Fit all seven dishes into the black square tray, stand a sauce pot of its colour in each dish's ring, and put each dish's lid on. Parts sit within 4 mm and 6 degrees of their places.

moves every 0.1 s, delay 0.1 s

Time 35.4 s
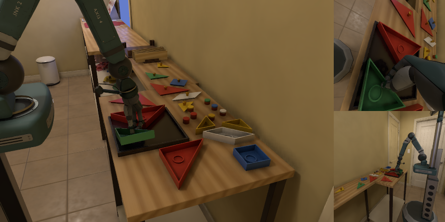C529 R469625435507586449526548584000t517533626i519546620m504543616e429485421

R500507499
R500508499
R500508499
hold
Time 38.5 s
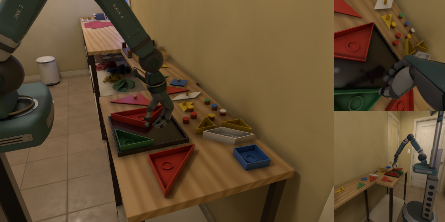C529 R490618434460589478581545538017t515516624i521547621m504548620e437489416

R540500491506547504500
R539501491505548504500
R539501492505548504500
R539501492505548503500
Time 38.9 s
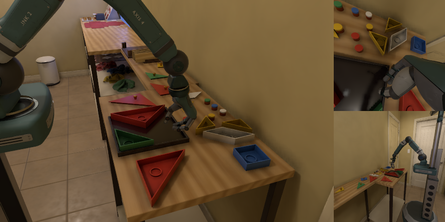C529 R510618432453585524581552472017t515516624i521547621m504548620e448497412

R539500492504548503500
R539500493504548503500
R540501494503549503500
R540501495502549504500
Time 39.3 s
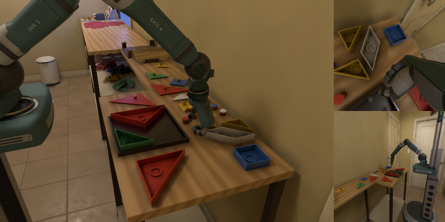C529 R526618430474581552546558433017t515516624i521547621m504548620e454503411

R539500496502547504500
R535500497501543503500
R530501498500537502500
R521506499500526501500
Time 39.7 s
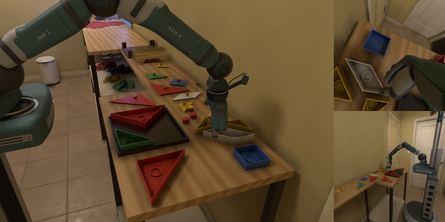C529 R546618429514580559483560422017t515516624i521547621m504548620e464517412

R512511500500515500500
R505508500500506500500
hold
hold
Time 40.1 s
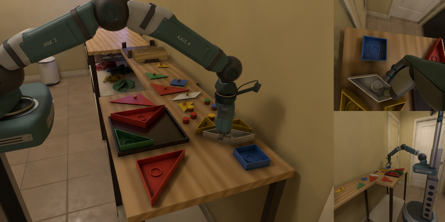C529 R551621428525580555467560427017t515516624i521547621m504548620e466521412

R500500500
hold
hold
R500511500
R500521500
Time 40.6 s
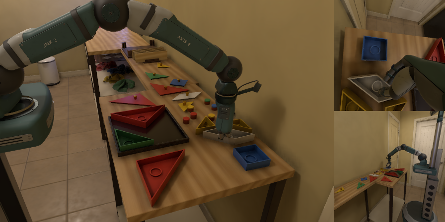C529 R551623428525580555467560427017t515516624i521547621m504548620e466523412

R500525500
R500521499
R500512499
hold
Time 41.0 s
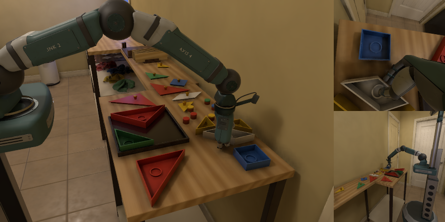C529 R551632428525580555467560427017t515516624i521547621m504548620e468527412

R500500500
hold
Rt500512500i500497497m500496496
Rt500516500
Rt500515500i499497497
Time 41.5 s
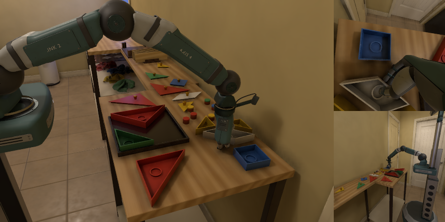C529 R551632428525580555467560427005t515524625i521544619m504545617e468527412

Rt500510500
Rt500513499i500498499m501499499
Rt500517497i500497498m501498497
Rt501519496
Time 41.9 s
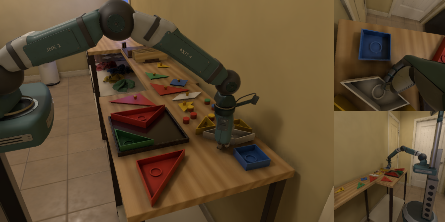C529 R551631428525580555467560427000t515532625i521545619m505545617e468527412

Rt500516495i499495496m500497496
Rt500514495i499493495m500495496
Rt500511496i500491495m500493497
hold
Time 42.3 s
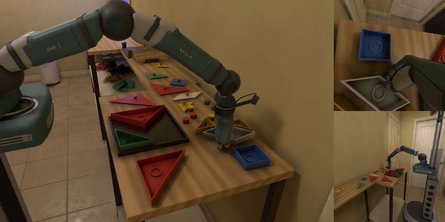C529 R551632428525580555467560427000t515533625i522545618m505545615e468527412

hold
R500487501
R500473501500499500500t501503499i501500501m500501501
R497464500500496500500t501503498i501501501m499502501
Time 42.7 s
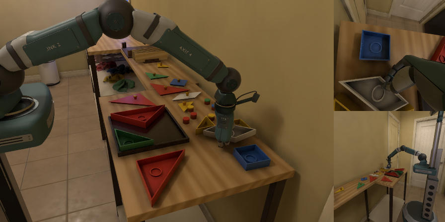C529 R551628428525580555467560427000t515531625i520543617m505544616e468526412

R494464500500492500500
R487475502500481501500t501505498
R480488504500470502500t501506499i500498499m500499499
R477496505500464503500t501507499i499497498m501498498
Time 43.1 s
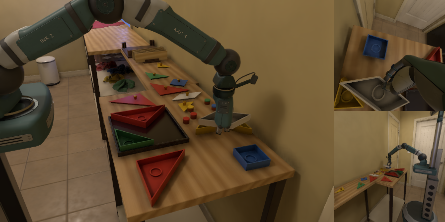C529 R545615429507580559488560421000t515531624i521545619m504546617e463515412

R477499505501463503500
R477500505501463502500
R477499506501463502500
R476500507501464502500
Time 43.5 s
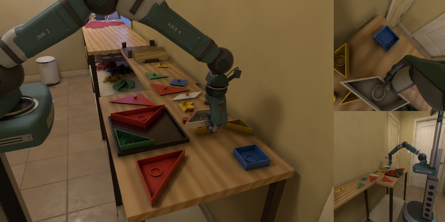C529 R533615432472579554530561427000t515531625i520545618m505546616e460511412

R477500507502464503500
R477500506502463503500
R477500507502463503500
R476500508502464503500
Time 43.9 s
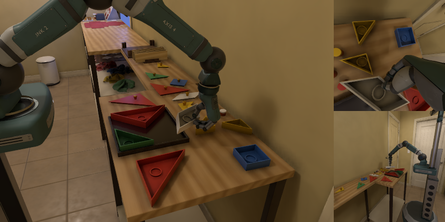C529 R523615433447577536559564451000t515531625i520545618m505546616e458509413

R476500508502464503500
R477500507503463502500
R476499507503463502500
R475500507503464503500
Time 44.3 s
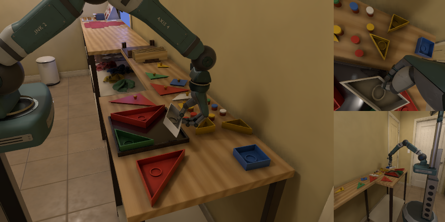C529 R511615436432574500574568497000t515531625i520545618m505546616e454505417

R475500508503464503500
R476500508503464503500
R476500507503464504500
R475499507503464504500
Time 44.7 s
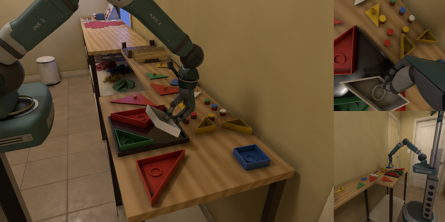C529 R500615438439571466560570538000t515531625i520544618m505546616e451502421

R474499507504463504500
R474499506504464503500
R474500506504464503500
R475500506504464504500
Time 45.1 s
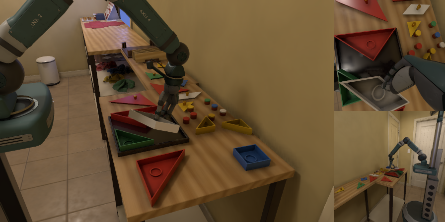C529 R489615440462572442527569567000t515531625i520544618m505546616e445497425

R474500505504464505500
R474499504504464505500
R474499504504465504500
R474499503504465504500
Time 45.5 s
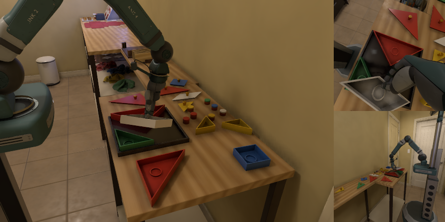C529 R480615442489574433488566575000t515531625i520544618m505546616e440494427

R474499503504464505500
R474499503504464505500
R475499502504464505500
R475499501504464505500
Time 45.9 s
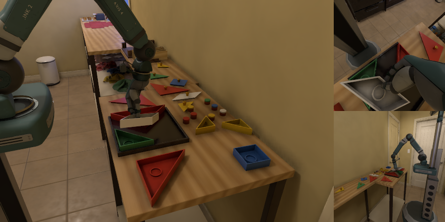C529 R470615444520578441445559560000t515531625i520544618m505546616e432489429

R475499501504465506500
R475499502504465506500
R476499501504465506500
R476499500505465506500
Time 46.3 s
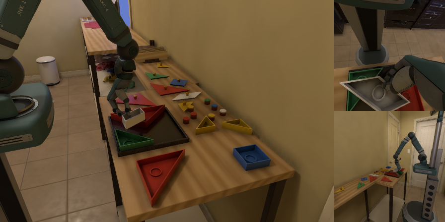C529 R458615446541585466415549519000t515531625i520544618m505545616e423484429

R477500501505465506500
R478500501504466507500
R480500501504469506500
R486502500503477505500
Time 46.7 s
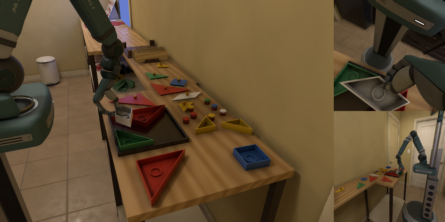C529 R448615447543590495412541477000t515531625i520544618m505545616e416481428

R491504500502485503500
R496504500501493502500
hold
hold
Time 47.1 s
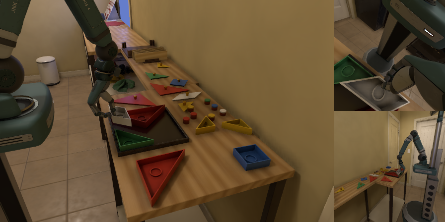C529 R445616448540592502414538465000t515531625i520544618m505545616e416482428

hold
hold
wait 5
R502501499502500498500
R504503498503501497500
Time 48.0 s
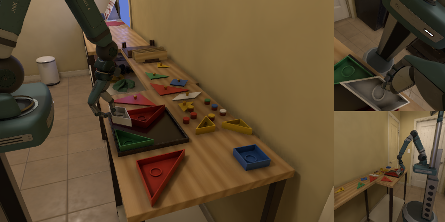C529 R446616448540591502414539466000t515531625i520544618m505545616e416482428

R504507498502501498500
R503511499501500499500
R501513500501500499500
R499514500
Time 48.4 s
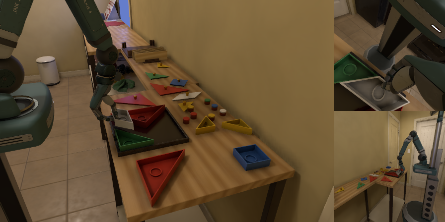C529 R447621447543590505415542468000t515531625i520544618m505545616e419483430

R499513500
R499511500
R497508501500499500500
R495505501500498500500
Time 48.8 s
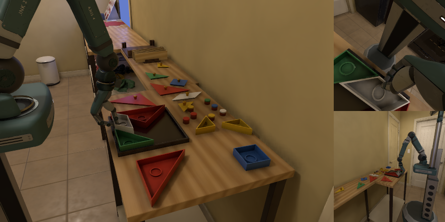C529 R447626447543590505415542468000t515531625i520544618m505546616e422485433

R496505500
R499507499
R500505499
R500501500
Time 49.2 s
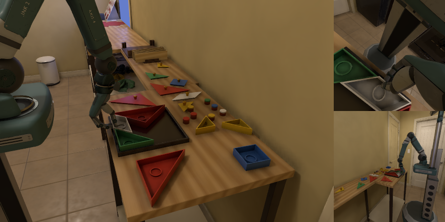C529 R446629447543590505416542466000t516531625i520544618m505545616e423487435

Rt499502500i500498500m500499501
Rt499503500i501497499m500498501
Rt498493500i501501501m499501503
Rt499483499i501503502m499503503
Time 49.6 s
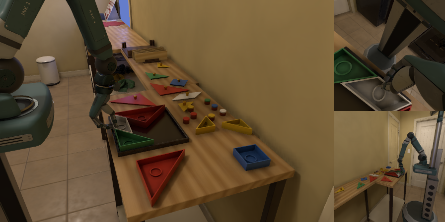C529 R446629447543590506416542466000t515530625i521544619m505545617e423487435

Rt501483499i499505503m499505503
Rt501485498m500502500
Rt501496499i499501500m501501499
Rt500502500i499500499
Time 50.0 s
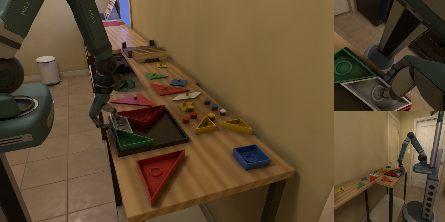C529 R445628447543590506416542466021t515512624i520548621m505548619e423487435

Ri499499499m501499500
Ri500499500
Rm500500501
Ri501500501m499500501
hold
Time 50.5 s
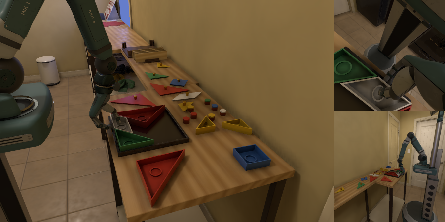C529 R445628447543590506416542466017t515515624i520547621m505547619e423487435

Rm499501501
Rm499501501
R500499500m499502501
R499490500m500502502
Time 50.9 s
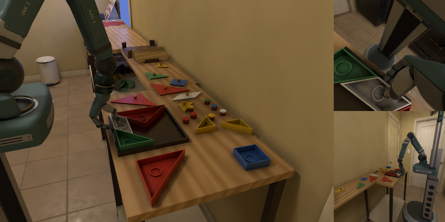C529 R445628447543590506416542466017t515515624i520547621m504548620e423487435

R499479499500501500500m501501501
R503476499500506499500m501500500
R510478500499515497500m500499499
R521487503497530495500m500499499
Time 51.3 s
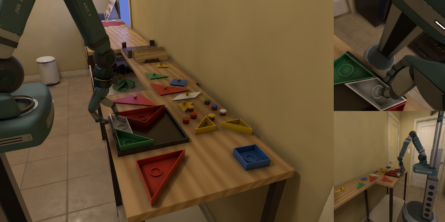C529 R446620447545589502415544472018t515515624i520547621m505549621e417482428

R529497504497542493500
R534501504497547492500
R535501503497549492500
R535501503498550492500
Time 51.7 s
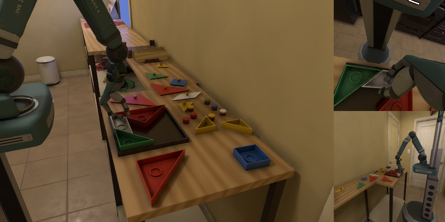C529 R460618447545584468419553525017t515515624i520547621m505548620e425486430

R536501503498550492500
R537500502498550493500
R537500501499549494500
R537500500499550494500
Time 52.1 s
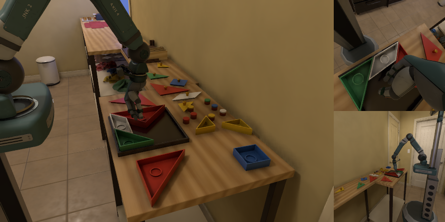C529 R475618447517578440463561570017t515515624i520547621m505548620e434491430

R537500499500550494500
R538500498500550494500
R537500497501549494500
R537500497501550495500
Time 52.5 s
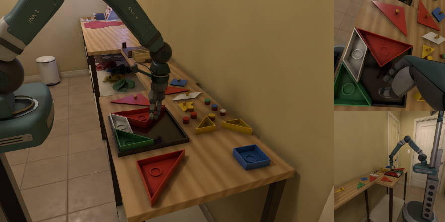C529 R490618447476578443527562574017t515515624i520547621m505548620e443497427

R537499496502550495500
R537499495503550495500
R536500494503550495500
R535500494504550496500
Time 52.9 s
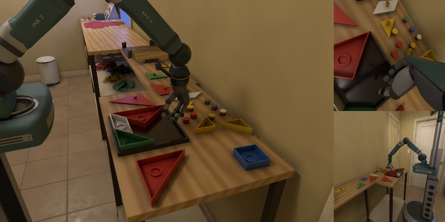C529 R503618446450582470570558541017t515515624i520547621m505548620e448500424

R535499494505550496500
R534500494505549496500
R534500495506549496500
R534501495507550496500
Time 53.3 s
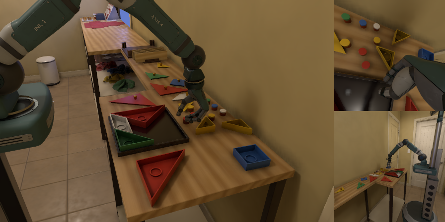C529 R521618446452585522582553476017t515515624i520547621m505548620e454505419

R533500495508549496500
R531500495508545496500
R527502496508539497500
R518507498506527498500
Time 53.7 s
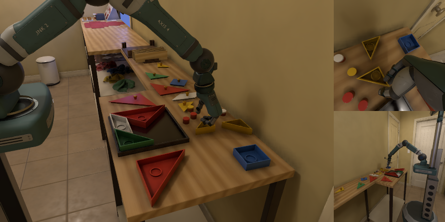C529 R536618445484582555551555433017t515515624i520547621m505548620e457509418

R510512499503515499500
R504509499501506499500
hold
hold
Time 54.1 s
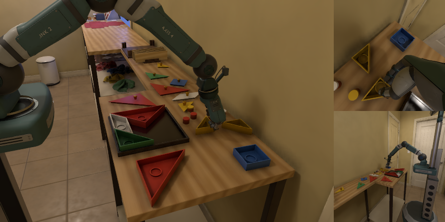C529 R541622445497579561537557427017t515515624i520547621m505548620e459511418

R500500500500500500500
hold
R500500500
R499501500
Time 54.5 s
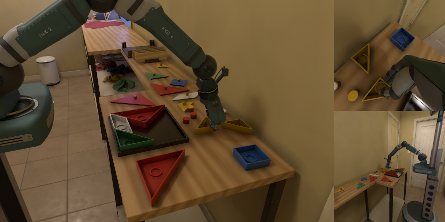C529 R541622445497579561537557427017t515515624i520547621m505548620e459511418

R498510500
R498521499
R499524499
R499521500
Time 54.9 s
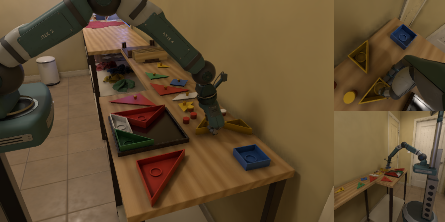C529 R540629445497579561537557427017t515515624i520547621m505548620e461515418

R499513500
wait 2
Rm499504503
Rt500512500i500497497
Rt500516500m500499497
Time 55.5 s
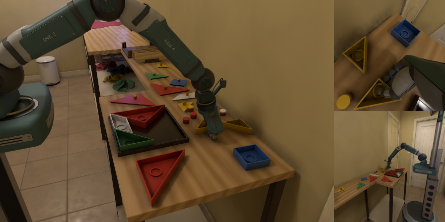C529 R540632445497579561537557427016t515516624i520547621m505546619e462516419

Rt500515500i500497497m500498496
Rt500510500i500499499m501498496
Rt500511499m500498497
Rt500514498i500498499
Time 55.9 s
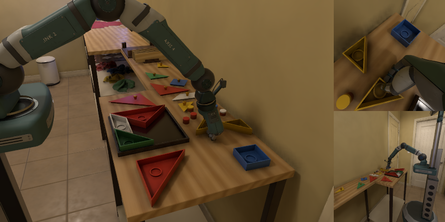C529 R540632445497579561537557427000t515530625i520544618m505545615e462517419

Rt500514497i500497498
Rt500514497i499495498m501497500
Ri499494497
Rt499511497i499492496m501495501
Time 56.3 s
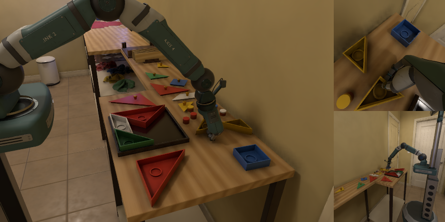C529 R540632445497579561537557427000t515532625i520545619m504545615e462516419

hold
hold
hold
R500487500
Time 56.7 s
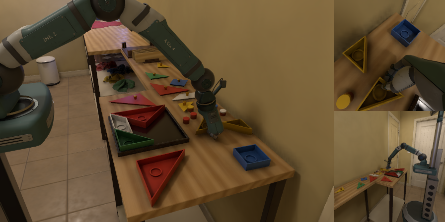C529 R540632445497579561537557427000t515530626i522543618m506544618e462517419

R500473500
R496464500500499499500t501503498i499501500m499501497
R490463500499496499500t501504497i500502499m500503498
R474473501498490498500m499504499
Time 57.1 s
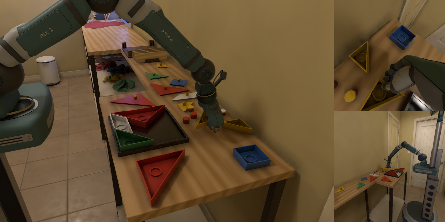C529 R539620445497579561539557427000t514530625i521543618m506545617e456507417

R457487502498485497500t502506497i499501499m499501497
R448495502497483496500t502507498i499499500m499498497
R446498502497481496500t502507499i499498500m500494497
R447499502496481496500
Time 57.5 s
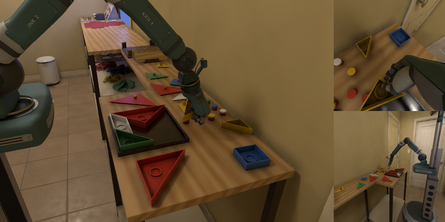C529 R523615445490582557554553435000t515532623i521545617m505547615e447497417

R447499503496481496500
R446500504496480496500t499502501m499499502
R446500504496480496500t498503500i499497499m499498502
R448500504496480496500t498505500i499496499
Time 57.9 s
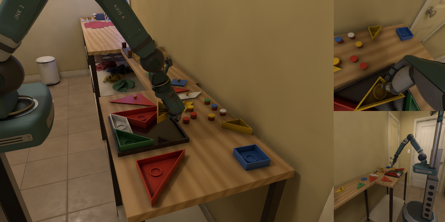C529 R496615445479586546577544454000t515531625i521544618m505545616e431485416

R453500503496482496500i500495498m500497500
R467506503498487497500t499507499i500494498m500498499
R482511503499493499500t500507499i500494497m500498497
R493509503499497500500
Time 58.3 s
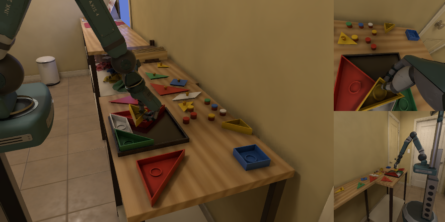C529 R479616445475589538588537471000t514530626i520543619m504544618e425482416

R498503502
hold
hold
hold
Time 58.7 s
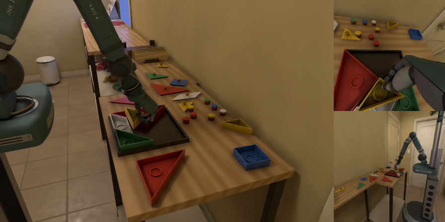C529 R477618446474589536589537473000t514530626i520543619m504544616e426483417

R500500500500500500500
hold
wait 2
R501500499501502499500
R502501498502503499500
